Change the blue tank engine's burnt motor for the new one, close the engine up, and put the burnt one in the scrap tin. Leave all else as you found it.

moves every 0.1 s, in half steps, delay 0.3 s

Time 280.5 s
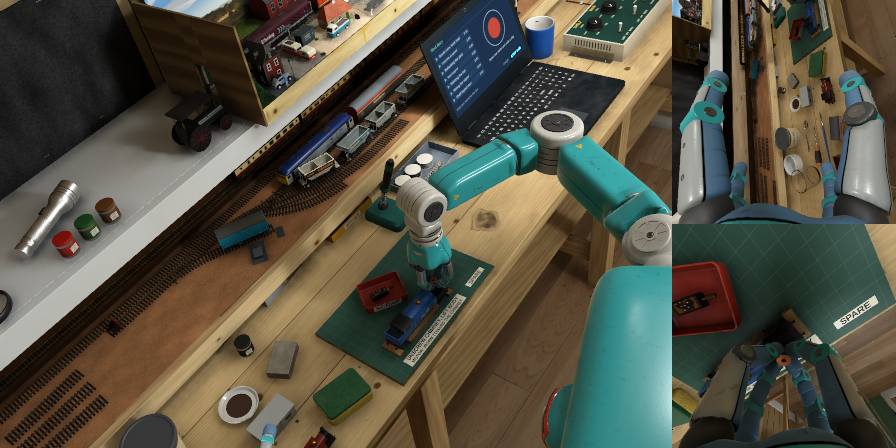C543 R497755469500600500582500443007t500490623i510500623m500510623r490500623e562707500 L439686337492552585593534488126t500573623i573500623m500427623r427500623e468712251

R500496500500520500500i488497494r512497494
Ri488497494r512497494
Ri488497494r512497494
Rt500510494i488497494r512497494
Rt500506496i492498496m500492496r508498496
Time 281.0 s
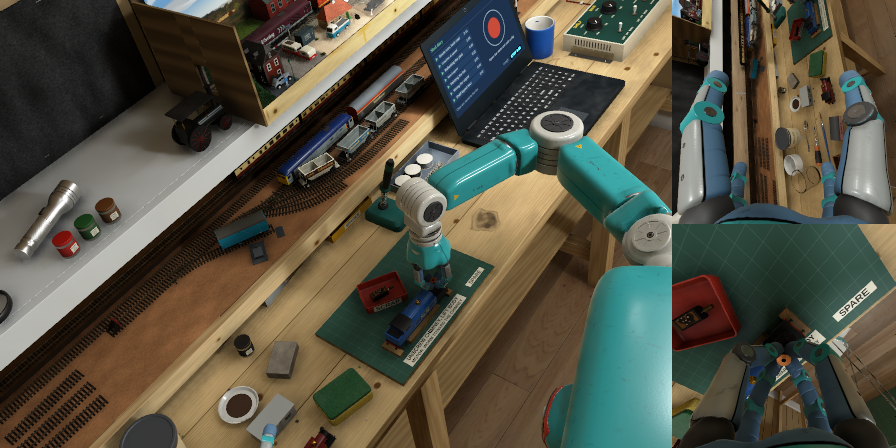C543 R497755469500600500572500431007t500490623i510500623m500510623r490500623e561707500 L439686337492552585593534488126t500573623i573500623m500427623r427500623e468712251

Rt500501499i498500499m500498499r502500499
Rt500499500i501500500m500501500r499500500
Rt500498500i502500500m500502500r497500500
Rt500497500i503500500m500503500r496500500
R502496498t500495500i505500500m500505500r494500500
R502492498t500487500i515500499m500514499r487500500
R502478498502500502500t500483500i518500500m500518500r482500500
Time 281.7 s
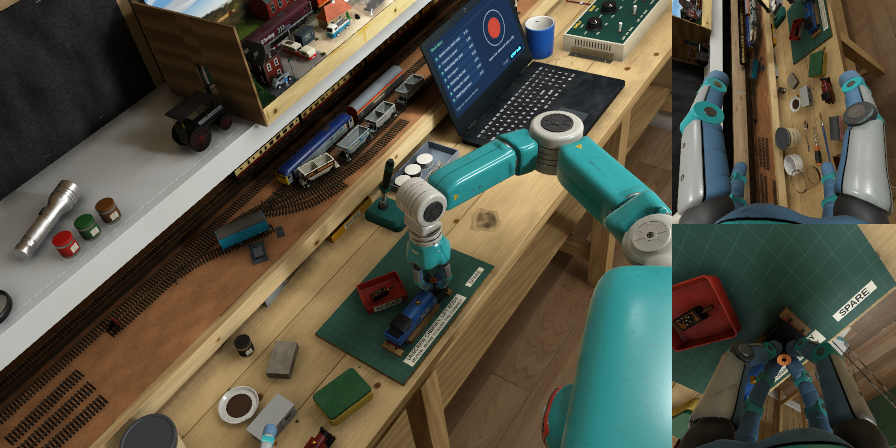C543 R497755469500600500572500431013t500487623i513500623m500513623r487500623e561707500 L439686337492552585593534488126t500573623i573500623m500427623r427500623e468712251

R502464500503500507500r485500500
R504452499509500518500t500492500
R509446498515500529500
R509448496518500536500
R511454496517500538500
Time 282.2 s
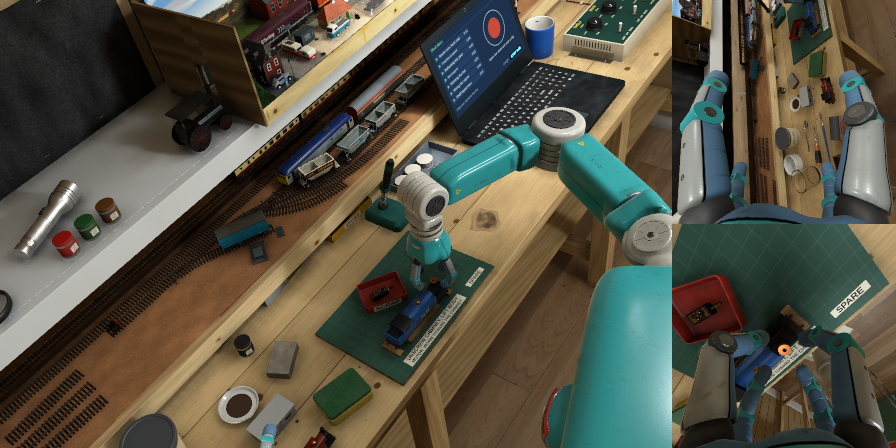C543 R497747469491599505572510431048t500469623i531500623m500531623r469500623e564704501 L439686337492552585593534488126t500573623i573500623m500427623r427500623e468712251

R511458494517500538500
R513458494517500538500
R514454492517500538500
R516456493516500536500
R516462493513500527500
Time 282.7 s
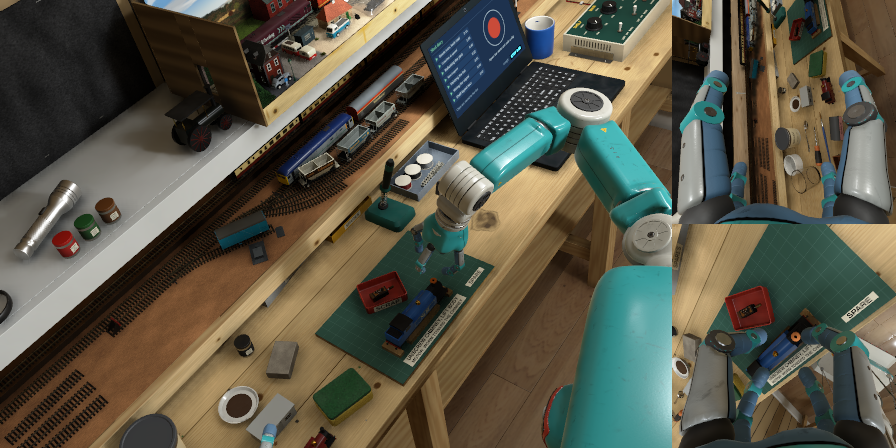C543 R499736468460590520563542435050t500469623i532500623m500532623r468500623e575698503 L439686337492552585593534488126t500573623i573500623m500427623r427500623e468712251

R511468494509500518500
R507482497
hold
R502498500500500500500
hold
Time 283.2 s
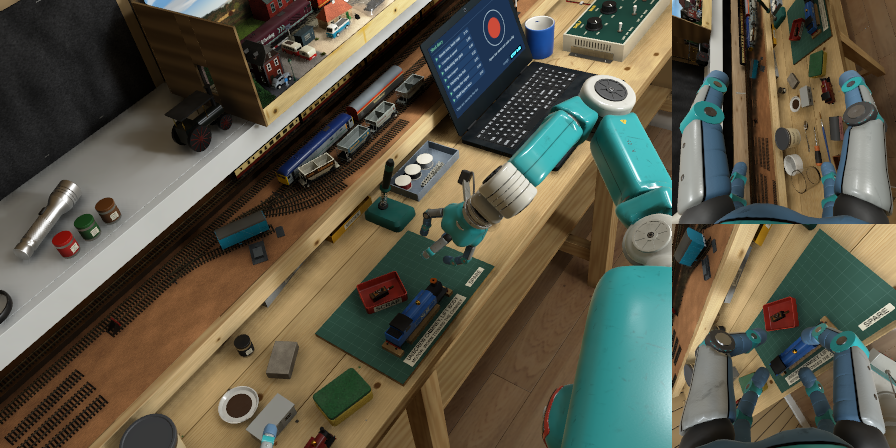C543 R501727467442576529552561441050t500469623i532500623m500532623r468500623e582694503 L439686337492552585593534488126t500573623i573500623m500427623r427500623e468712251

hold
hold
hold
hold
hold
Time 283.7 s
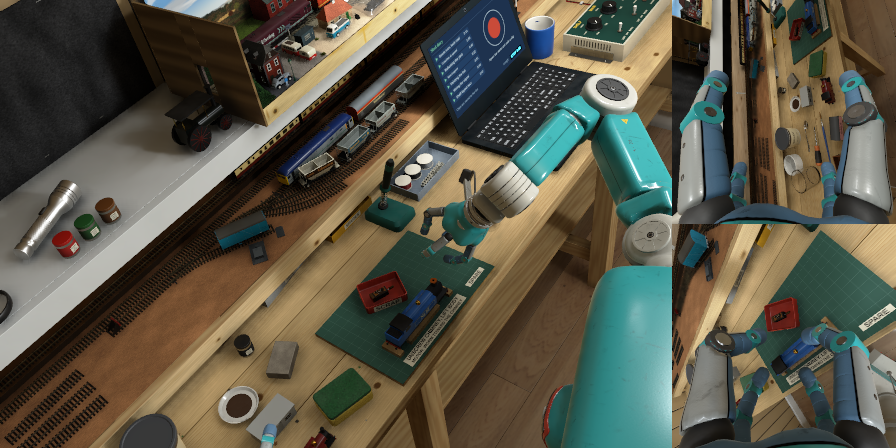C543 R501727467442576529552562441050t500469623i532500623m500532623r468500623e582694503 L439686337492552585593534488126t500573623i573500623m500427623r427500623e468712251

hold
hold
hold
hold
hold
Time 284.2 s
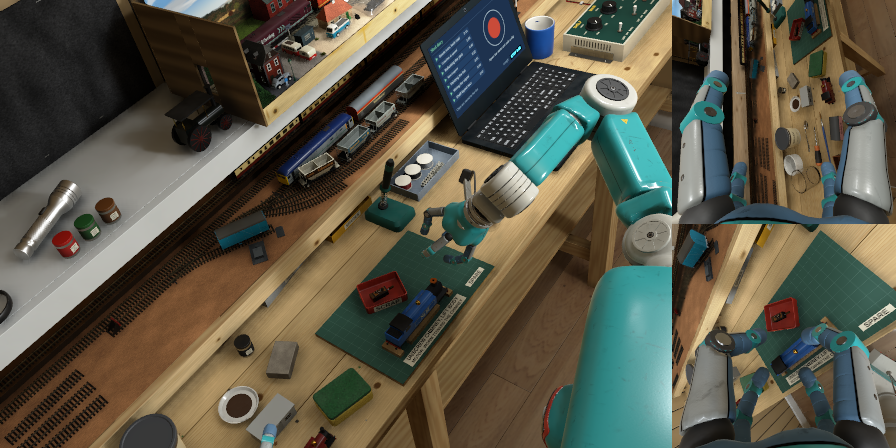C543 R501727467442576529552561441050t500469623i532500623m500532623r468500623e582694503 L439686337492552585593534488126t500573623i573500623m500427623r427500623e468712251

done
